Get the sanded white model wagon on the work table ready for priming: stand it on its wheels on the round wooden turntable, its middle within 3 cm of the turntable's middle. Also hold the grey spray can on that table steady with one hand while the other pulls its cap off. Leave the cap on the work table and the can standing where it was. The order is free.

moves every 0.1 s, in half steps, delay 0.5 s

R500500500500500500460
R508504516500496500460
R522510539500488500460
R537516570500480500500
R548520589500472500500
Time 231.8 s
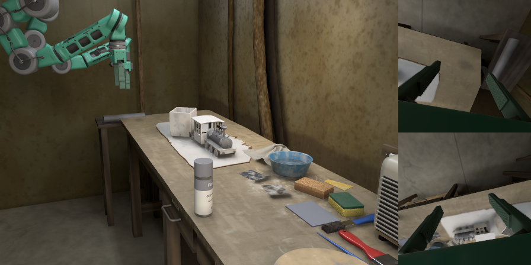C514 R421548621500600500464500593104e334521609 L393571782500600500464500593104e319533728

R555524602502470499460e574512512
R558526605502468499460e573498521 Le500500500
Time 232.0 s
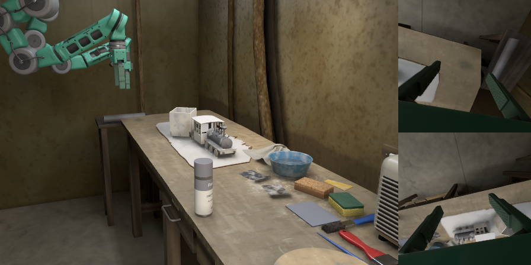C514 R421548621500600500464500593104e334521609 L393571782500600500464500593104e319533728

R559526608502468499462e573490527 Le500502500
R559526608501468497500e574496535
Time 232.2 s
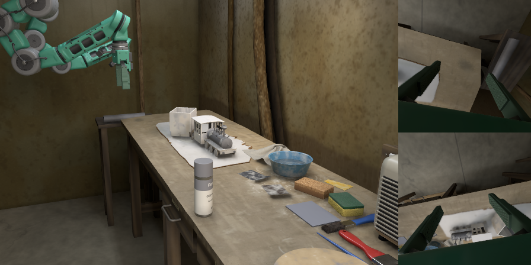C514 R423549625500600500459500591103e336521609 L393571781500600500464500593104e319533728

R559524607501468497500
R559526607502468499500
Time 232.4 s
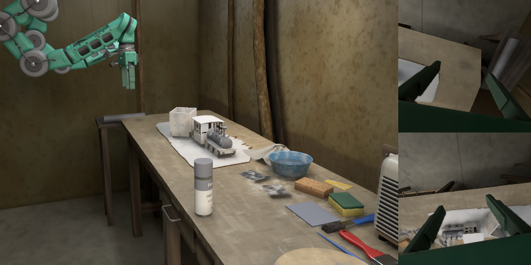C514 R428552635499600499450500587087e343523609 L393571781500600500464500593104e319533728

R559524607502468499500
R559526607502468499500
